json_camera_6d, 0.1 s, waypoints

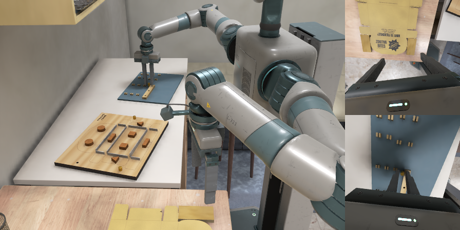R -127 -177 1756, 3 87 50, 98 9 -20, 23. L 76 162 825, 3 86 50, -16 -49 86, 128. Base. Camera 761, -3 -87 -50
{"right": {"position": [-0.127, -0.177, 1.756], "rotation": [0.219, -0.492, 0.842, 0.975, 0.087, -0.203], "gripper": 0.023}, "left": {"position": [0.076, 0.162, 0.825], "rotation": [-0.987, 0.102, -0.125, -0.159, -0.492, 0.856], "gripper": 0.128}, "base": [0.000, 0.000, 0.000]}

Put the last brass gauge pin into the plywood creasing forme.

{"right": {"position": [-0.127, -0.173, 1.758], "rotation": [0.219, -0.492, 0.843, 0.975, 0.090, -0.201], "gripper": 0.023}, "left": {"position": [0.077, 0.162, 0.824], "rotation": [-0.987, 0.102, -0.125, -0.159, -0.489, 0.857], "gripper": 0.128}, "base": [-0.001, 0.000, 0.000]}
